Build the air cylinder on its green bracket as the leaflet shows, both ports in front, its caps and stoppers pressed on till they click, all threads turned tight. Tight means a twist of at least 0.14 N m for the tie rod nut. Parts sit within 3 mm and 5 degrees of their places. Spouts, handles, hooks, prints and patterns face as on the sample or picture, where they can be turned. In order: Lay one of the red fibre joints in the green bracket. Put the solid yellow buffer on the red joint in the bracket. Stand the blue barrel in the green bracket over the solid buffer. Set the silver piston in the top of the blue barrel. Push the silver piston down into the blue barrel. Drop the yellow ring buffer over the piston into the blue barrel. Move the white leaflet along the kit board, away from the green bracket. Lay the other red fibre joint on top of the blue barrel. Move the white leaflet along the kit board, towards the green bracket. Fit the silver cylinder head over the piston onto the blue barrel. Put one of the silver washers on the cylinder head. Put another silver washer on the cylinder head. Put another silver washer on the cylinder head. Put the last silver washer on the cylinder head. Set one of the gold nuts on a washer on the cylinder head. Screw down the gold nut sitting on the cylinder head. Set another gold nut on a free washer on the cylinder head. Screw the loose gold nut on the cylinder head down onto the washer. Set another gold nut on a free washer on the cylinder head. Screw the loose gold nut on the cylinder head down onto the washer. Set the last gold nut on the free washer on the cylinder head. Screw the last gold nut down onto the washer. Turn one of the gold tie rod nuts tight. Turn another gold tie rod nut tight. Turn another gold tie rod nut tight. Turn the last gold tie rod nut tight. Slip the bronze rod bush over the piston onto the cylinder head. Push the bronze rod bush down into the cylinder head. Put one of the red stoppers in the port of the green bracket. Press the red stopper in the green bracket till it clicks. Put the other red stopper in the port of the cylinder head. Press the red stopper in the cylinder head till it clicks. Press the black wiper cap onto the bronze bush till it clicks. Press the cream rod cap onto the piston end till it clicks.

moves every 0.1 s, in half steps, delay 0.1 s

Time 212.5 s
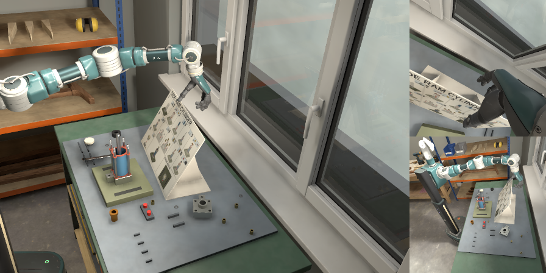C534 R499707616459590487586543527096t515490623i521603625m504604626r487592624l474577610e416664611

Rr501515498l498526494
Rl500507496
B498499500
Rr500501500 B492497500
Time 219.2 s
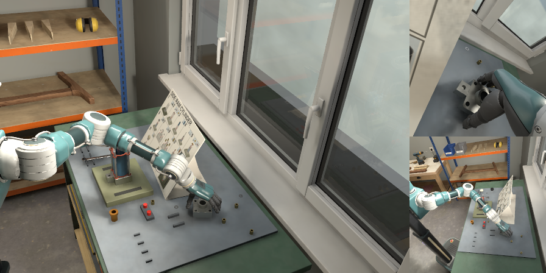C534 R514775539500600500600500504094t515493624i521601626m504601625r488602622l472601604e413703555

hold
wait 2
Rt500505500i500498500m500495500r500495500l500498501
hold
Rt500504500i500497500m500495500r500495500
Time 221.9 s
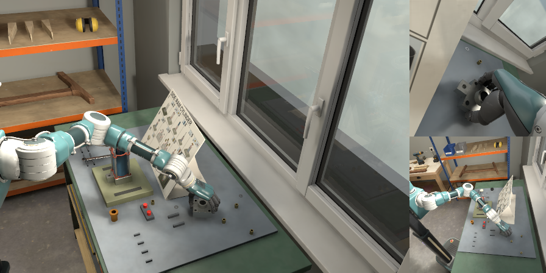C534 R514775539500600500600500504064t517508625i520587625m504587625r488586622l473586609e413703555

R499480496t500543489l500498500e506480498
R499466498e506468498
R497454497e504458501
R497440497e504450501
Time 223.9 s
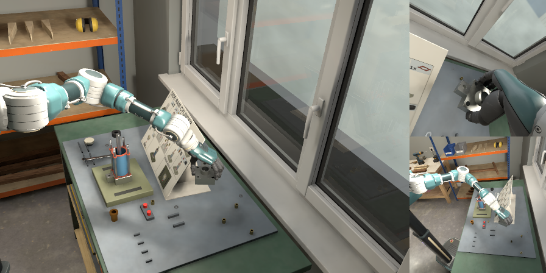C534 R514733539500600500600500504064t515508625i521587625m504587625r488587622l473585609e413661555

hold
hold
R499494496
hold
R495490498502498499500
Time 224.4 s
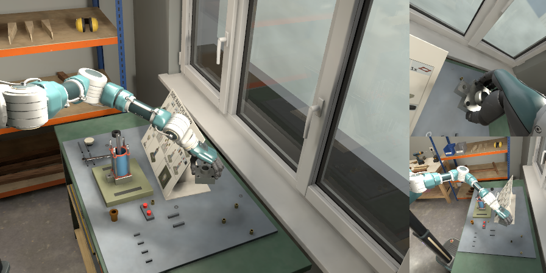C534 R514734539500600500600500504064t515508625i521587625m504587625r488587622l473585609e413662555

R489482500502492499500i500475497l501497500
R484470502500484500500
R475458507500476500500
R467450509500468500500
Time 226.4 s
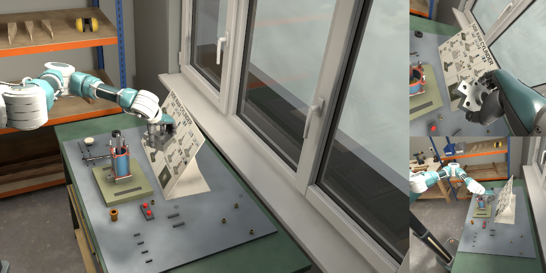C534 R468711557500600500535500594064t515508624i521586625m504587625r487587622l473584609e385653559

R435488521500462500500e479432507
R435488521501462502500e487430505
R435488521501462502500e486430503
R438486522500462500500
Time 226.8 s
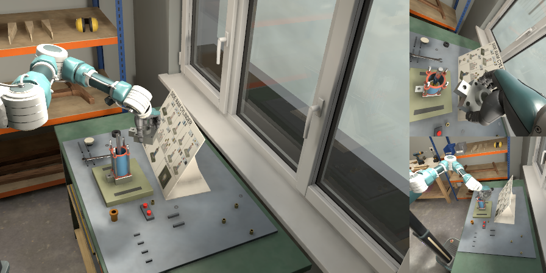C534 R454709562500600501508499600064t515508624i521586625m504587625r487587622l473584609e381639560

R437486520500462500500e483434495
R435488521500462500500t502543490m500486498r501493500l499498501e489418493
R436486522501464502500e492418490
R439490519500464500500e490438489
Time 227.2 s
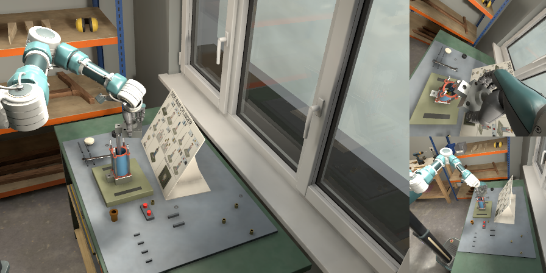C534 R442708567500600501481499598064t516508625i521586625m504587625r488587622l473584609e377625559

R446498517500466500500l500499500e497454491
R460506512500472500500e509472495
R475512507501478502500e513484500
R486510503500486500500e517494500
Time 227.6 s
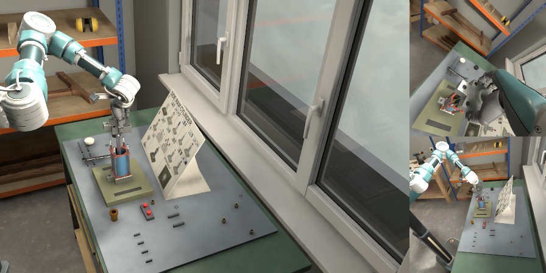C534 R432708571500600501459499591064t516508625i521586625m504587626r488586622l473584609e377618557

R493506498500494500500e509498501
R495498498
hold
hold
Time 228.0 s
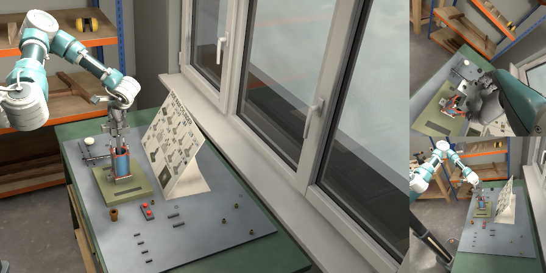C534 R431710572500600500455500589064t516508625i521586625m504587626r488586622l473584609e378617557

hold
R497504503503498497500e504500501
R493512509504496494500e506500500
R493518509504496494500e509498501
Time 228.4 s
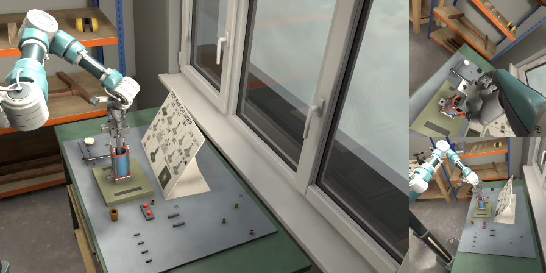C534 R430712573501600502454499589064t516508625i521586625m504587626r488586622l473584609e378617557

R493520505e513496502
R498522501501500497500e524496502
R500526500e535492503
R499528498e539492503
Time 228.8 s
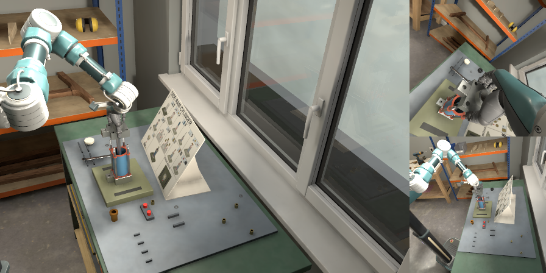C534 R430717574503600503453499588064t516508625i521586625m504587626r488586622l473584609e382616558

R499530498e539496503
R499528496e529510505
R499524498e511526507
R497514499e496526506
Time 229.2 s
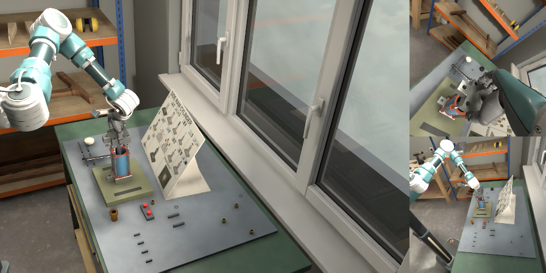C534 R430724574503600503454499589064t516508625i521586625m504587626r488586622l473584609e387618559

Re499514503
R497496497
hold
hold
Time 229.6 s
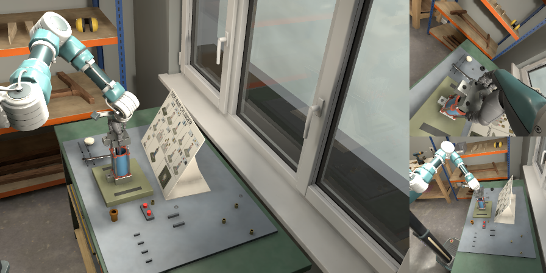C534 R430725574503600503454499589064t516508625i521586625m504587626r488586622l473584609e387619559

hold
Rt500544489l501499500
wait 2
R496498495
R496500495
R496504495
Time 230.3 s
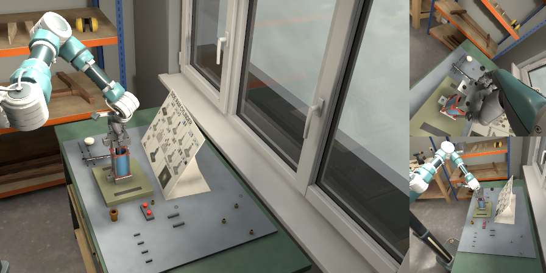C534 R430725574503600503454499589064t516508625i521586625m504587626r488587622l473584609e386619559

R497504497
R499506498
R499506498
hold
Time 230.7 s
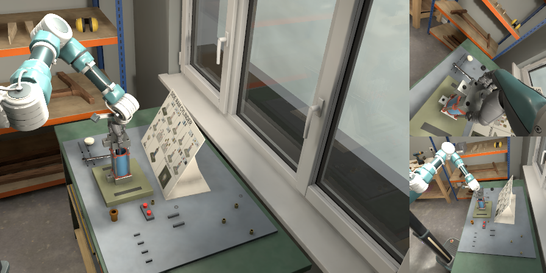C534 R430727574503600503454499589064t516508625i521586625m504587626r488587622l473584609e387621559

R497498497
hold
Rl499498500
hold
R497500499
R497504499
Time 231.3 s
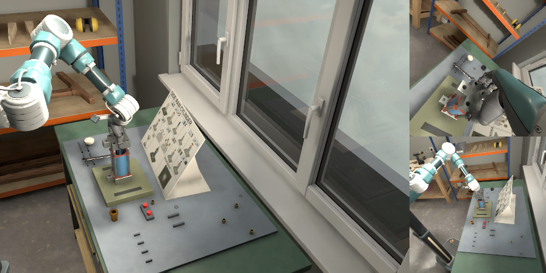C534 R430728574503600503454499589064t516508625i521586625m504587626r488587622l473584609e387622559

R497506497
R499508496
R499508496
R499506498
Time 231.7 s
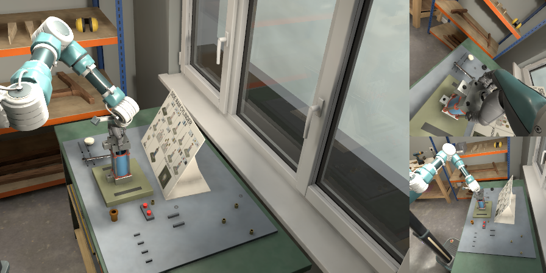C534 R430730574503600503453499589064t516508625i521586625m504587626r488587622l473584609e387624560

R497506499
R497508499
R499508496
R499508496
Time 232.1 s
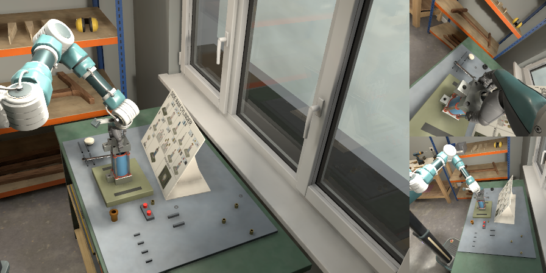C534 R430732574503600503454499589064t516508625i521586625m504587626r488587622l473584609e388626560

R497506499
R497506499
R497508497
R499508496e509508501
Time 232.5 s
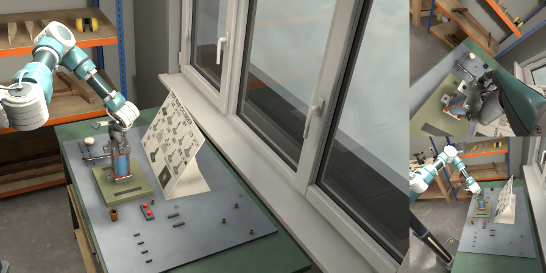C534 R430735574503600503454499589064t516508625i521586625m504587626r488587622l473584609e388628560

R499508496500498500500e515506501
R499506498e509508501
R497504499e504512501
Re504506501
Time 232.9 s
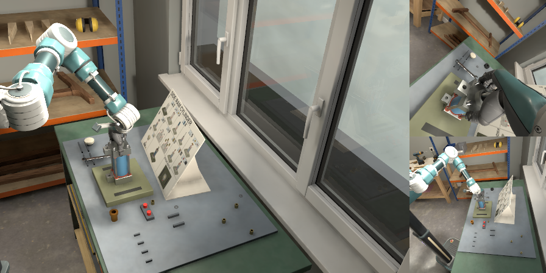C534 R430736574503600503453499588064t516508625i521586625m504587626r488587622l473584609e389629561

hold
hold
hold
R499504496t500523497i500487499m500493499r500497500
Rt500499500i500499500m500499500r500499500l500500501
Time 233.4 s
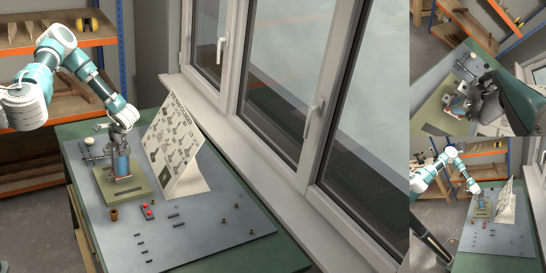C534 R430736574503600503453499588064t516507624i521586625m504587626r488587622l473584609e389628561

R499502496i500501500m500501500r500501500l500501500
R499498496500500500500t500499500i500502500m500502500r500502500l500502500
R499486496t500499500i500503500m500503500r500503500l500502499
R497468497i500503500m500503500r500503500l500502500
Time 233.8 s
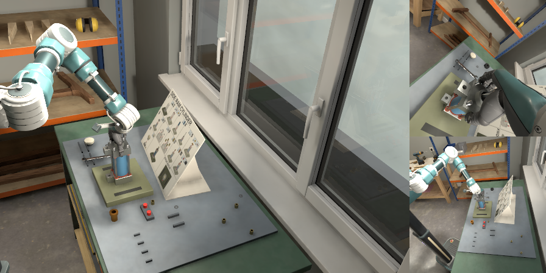C534 R430735574503600503453499588070t516504624i521589625m504589626r488588622l473586609e389628560

R496444495t500492500i500508500m500508500r500508500l500507499
R496428495t500491500i500511500m500510500r500511500l500509498e498438488
R499420496t499494500i500507500m500507500r500508500e500426483
R499424498i500501500m500501500r500502500l500505498e505424479
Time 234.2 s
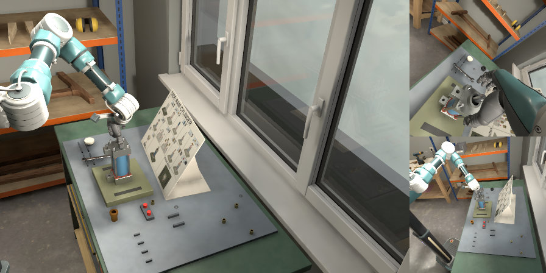C534 R430722574503600503453499588088t516496624i521600625m504598626r488599622l473595607e387616558

R499440498i500497500r500498500e504440482
R499458498t500501500e511452483
R497478497e509474490
Re509492497
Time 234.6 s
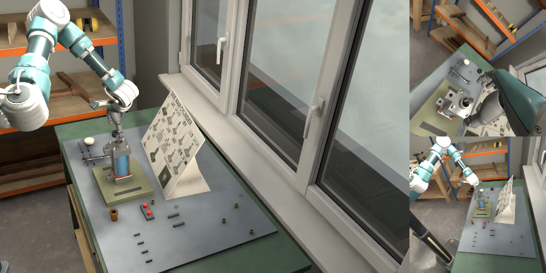C534 R430713574503600503453499588086t515497624i521597625m504597626r488597622l472598606e388605554

hold
hold
hold
Rt500499500i499501500m500494499r500499500
Rt500496500i497504500m500472492r500481498l501492503
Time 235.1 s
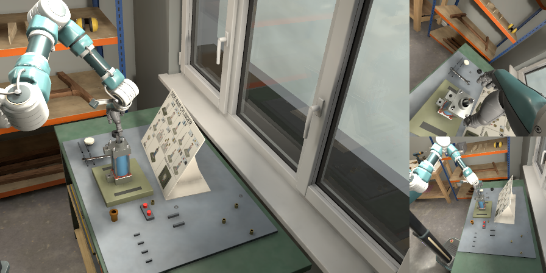C534 R430713574503600503453499588085t515497624i521597625m504596625r488597622l472598606e389605554

Rt500493499i495507499m501452470r501456483l504465502
Rt500493499i495507499m502457455r502448458l507444482
Rt500495499r502466450l505453456
Rr502488464l503479454
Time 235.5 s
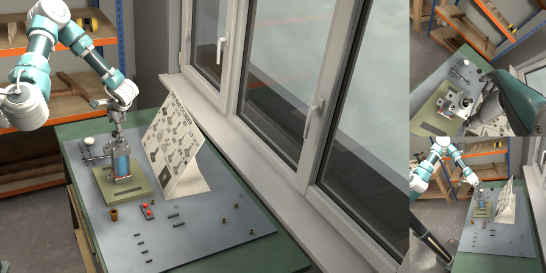C534 R430713574503600503453499588071t515488623i516605624m505545583r489541582l479541587e389605554

Rm501498493l500498473
Rm501500495r500500495l500501494
Rl500500498
Re470534511
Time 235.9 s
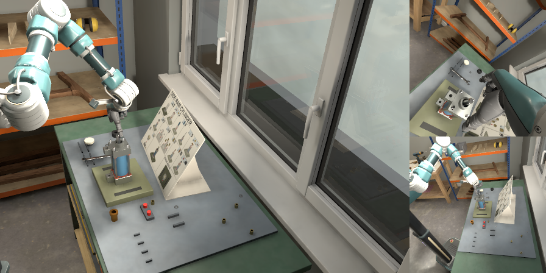C534 R430713574503600503453499588071t515488623i515604624m506544575r490540566l479539562e389605554

R499498498e441568519
Re432588517
R496498499e436592512
Re445596506
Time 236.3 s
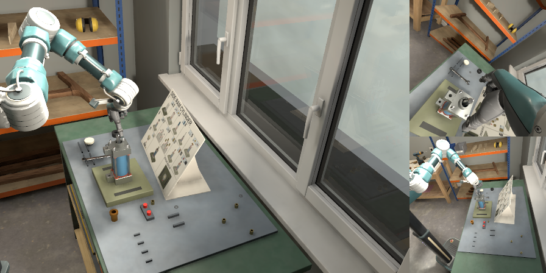C534 R430712574503600503453499588072t515488623i515604624m507544575r490540566l478539560e376621558

Re454596501
R499500498502500499500e461598497
Re467600490
Re474600486
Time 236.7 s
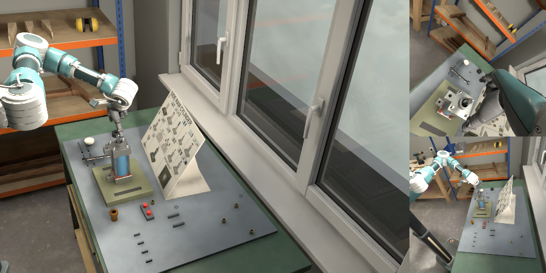C534 R430712574503600503453499588072t515488623i515604624m507544575r490540566l478539560e367641557

Re479596482
R497500499e486590479
Re493590475
Re498592471
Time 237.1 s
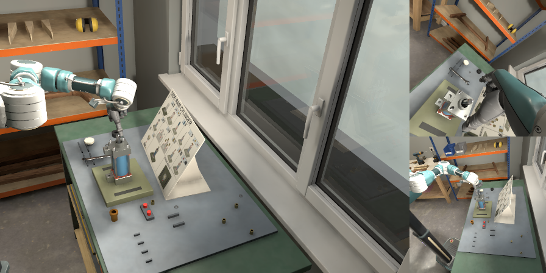C534 R430712574504600503452499588072t515488623i515604624m507544575r490540566l478539560e363660552

R497500497e502570476
hold
hold
hold
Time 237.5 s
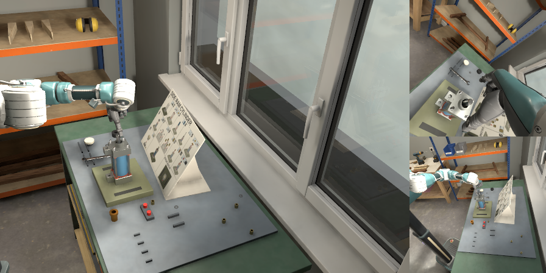C534 R430713574503600503452499588072t515488623i515604624m507544575r490540566l478539560e363669549

hold
R499482496500506500500t500505501i500495501
R502468493500514500500t500510501i500489501
R509476478501524502500t500512501i500488501
R522500459501530502500t500511499i500492498e503480509
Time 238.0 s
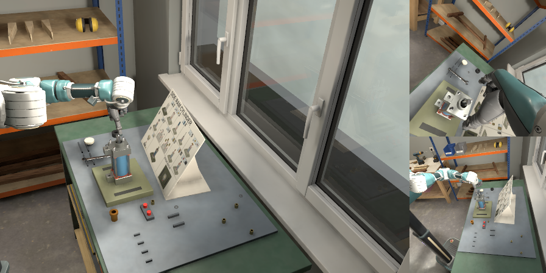C534 R430709573503600503458499591059t515495624i515595626m507544575r490540566l478539560e362667550

R534528439500536500500t500511494i500491490e514468516
R541546429500538500500t500512486i500489483e528458524
R543558422500538500500t501511484i501490484e544458529
R544560421500538500500t501509488i501490491e562458531
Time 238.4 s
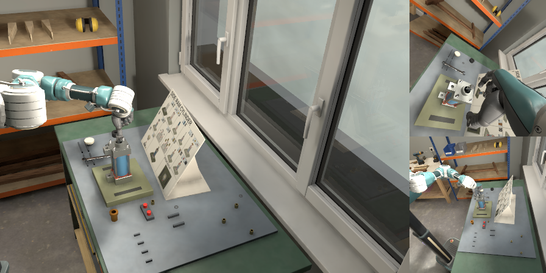C534 R438715560503600503483498599036t516511615i515580613m507544575r490540566l478539560e368659554

R543560422500538500500t501511495i501490498e578460530
R543558422500538500500t501510498i501495500e594464526
R541558422498538501500t500504499i500495500e596486515
R541560424499538503500i500497500e586518504
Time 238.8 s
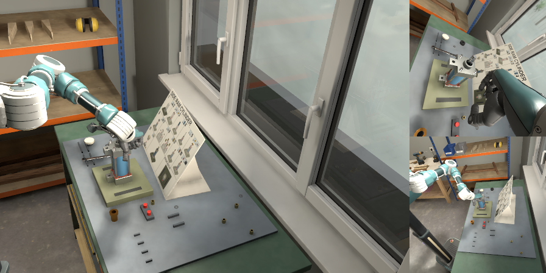C534 R447728544503600503511497599019t517523607i517570608m507544575r490540566l478539560e386653559

R544560432498536501500t500499500e573536496
R547560441500538500500t500502500i500499500
R549562459500538500500t500499500i500499500l500500499
R552564473500538500500t500503499i501496498m500500498r500500499l500501498
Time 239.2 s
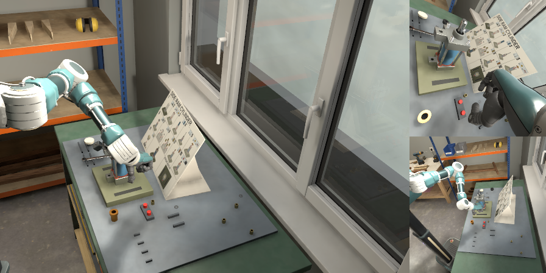C534 R457741531502600502538498592017t517524606i517568608m507544575r490540566l478539560e400661558

R554564492500538500500t501500500i500499500m499500500r500500501l501500500e544516491
R557564506500538500500t500503500i500498500m500500499r500500499l501500500e542508492
R561564523500538500500i499502501m500500501r500500501e525514491
R563566535498538501500i500502500e514520491
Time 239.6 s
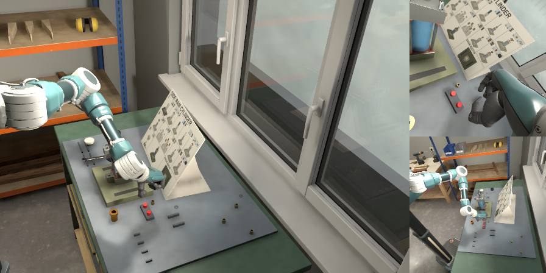C534 R469755530502600501562498578014t517526606i517565607m506544574r490540566l479539559e408664555

R564568543498538501500e502532489
R563566546499538498500e498542484
R557564542499536498500e495548480
R549558536499532498500e498550477
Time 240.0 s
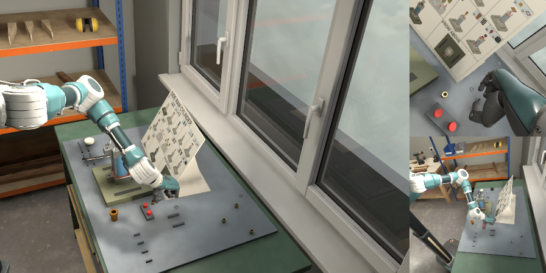C534 R483770539501600500581499558014t517527606i517568607m506544574r490540566l479539559e409672552

R535546526499522498500e504540480
R521532518501516497500e503528484
R510516509e503518490
Re501508496
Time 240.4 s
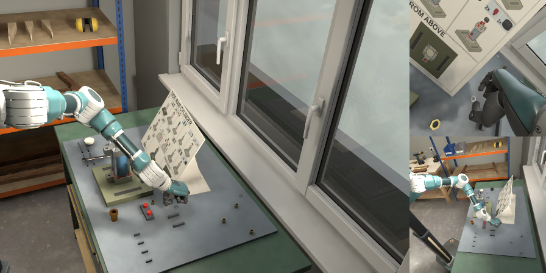C534 R490779544501600501589499545014t517527606i517568607m506544574r490540566l479539559e409678549

hold
R497498499500500500500
hold
hold
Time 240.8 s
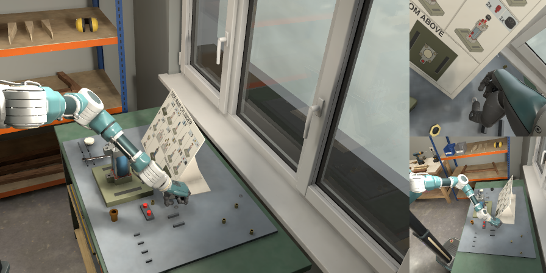C534 R490779544501600500590499545014t517527606i517568607m506544574r490540566l479539559e409678549

R499506492
R500512487
R498516488500498500500e502522487
R498514494e497524486
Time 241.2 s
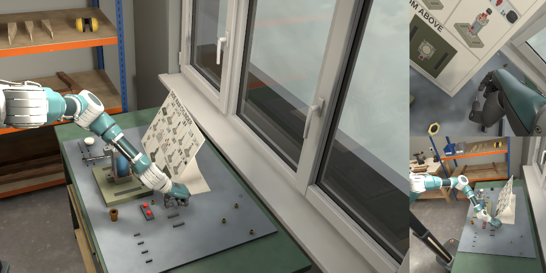C534 R490781543501600500589499545014t517527606i517568607m506544574r490540566l479539559e409681548

R499508496e497516491
hold
hold
R497500497
hold
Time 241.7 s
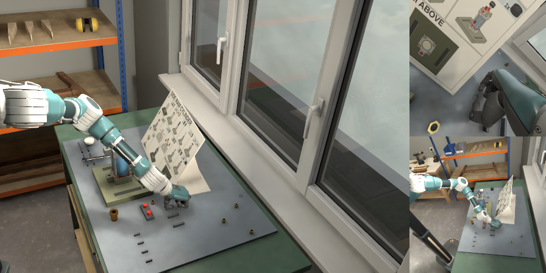C534 R490783543501600500589499545014t517527606i517568607m506544574r490540566l479539559e408683547

R497502499
R499502498
hold
R499500498
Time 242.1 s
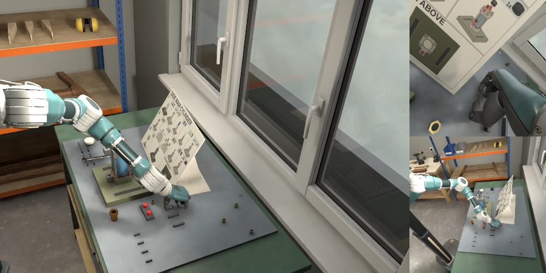C534 R490783542501600500589499545014t517527606i517568607m506544574r490540566l479539559e408683546

R497500499
R497502499
hold
R499502496
R499504496
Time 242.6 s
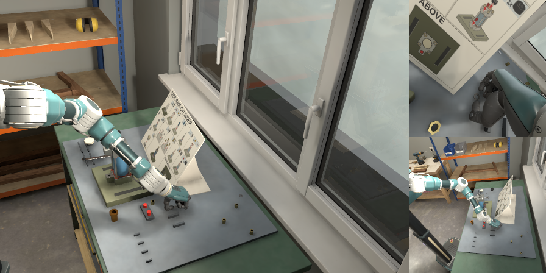C534 R490784543501600501589499545014t517527606i518568607m506544574r490540566l479539559e408684546

Ri499500501
R499498498t500499501
hold
hold
R497500497i499501501
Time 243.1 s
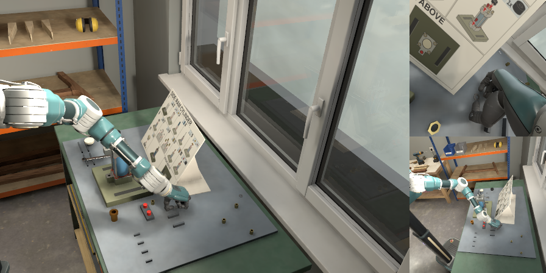C534 R490784543501600500589499545014t517526606i517567607m506544574r490540566l479539559e408684546

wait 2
Rt501504500i500496501
Rt501505500i501495500
R497502497501500497500
Rt500503500i501495500
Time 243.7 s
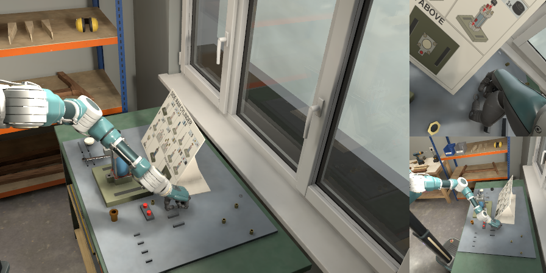C534 R490783543501600501589499545009t518530607i518564608m506544574r490540566l479539559e408684546

Ri500495500
Ri500495500
Rt500502500i500495500
Rt500503500i501495500
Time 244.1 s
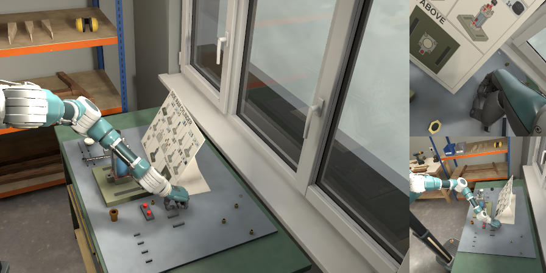C534 R490784543502600501589498545005t518532606i518559608m506544574r490540566l479539559e407684546

Rt500504500i501495500
Rt500501499i500499499
Rt500504498i500496498m500500498r500500498l500500499
Rt501506496i501494496m500500497r500500497l500500497
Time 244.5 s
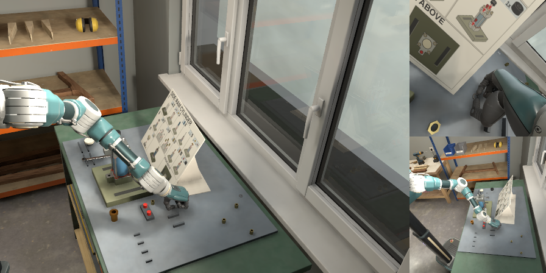C534 R490783543502600501589498545003t517533607i518557608m506544574r490540566l479539559e407684546

R497494497t501506497i501494497m500500497r500500497l501500497
R497486497t501506497m500500497r500500497
R499478498m500500497r500500497l501501497
R498478501t500504498i501495498m500500497r500500497
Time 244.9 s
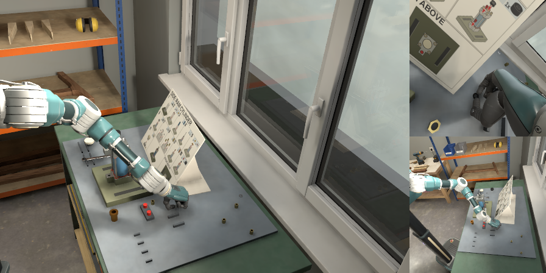C534 R490782542502600501589498545003t518533607i518558608m507544570r490540562l479539556e407683547

R497478499t500502499i501496499m500500497r500500497l500500498
R497482499i501496498m500500497r500501498l500501499
R499488498
Rr499502500l500501500
